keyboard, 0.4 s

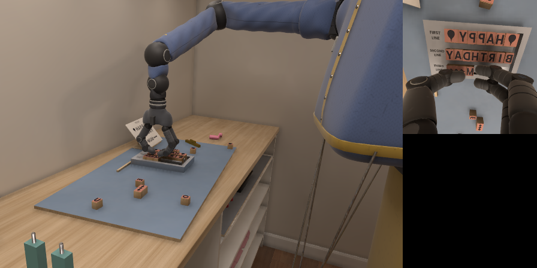R -146 395 1075, 0 100 0, 96 0 -28, 18, tips 0 -21 159, 15 19 161, -15 19 161. Base. Camera 455, 1 28 96, 100 -5 0

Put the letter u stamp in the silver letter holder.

> a23 r38 s62 e2
